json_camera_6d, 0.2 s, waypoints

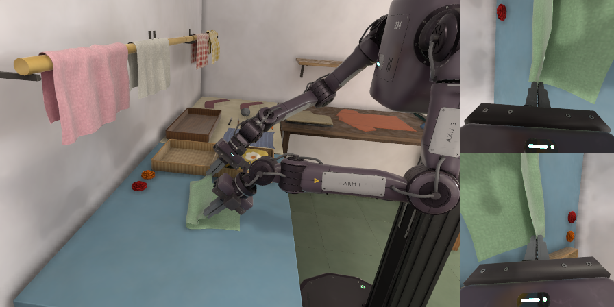R -71 70 1051, -69 71 13, -70 -63 -32, 2. L -60 166 836, -71 59 38, 70 64 32, 2. Base. Camera 547, 6 -91 -40
{"right": {"position": [-0.071, 0.070, 1.051], "rotation": [0.147, 0.312, -0.939, -0.704, -0.634, -0.321], "gripper": 0.002}, "left": {"position": [-0.060, 0.166, 0.836], "rotation": [0.051, -0.493, 0.868, 0.701, 0.637, 0.321], "gripper": 0.002}, "base": [0.000, 0.000, 0.000]}

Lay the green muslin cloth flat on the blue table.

{"right": {"position": [-0.056, 0.075, 1.055], "rotation": [0.143, 0.313, -0.939, -0.702, -0.636, -0.319], "gripper": 0.000}, "left": {"position": [-0.046, 0.171, 0.841], "rotation": [0.051, -0.494, 0.868, 0.701, 0.637, 0.321], "gripper": 0.006}, "base": [0.000, 0.000, 0.000]}
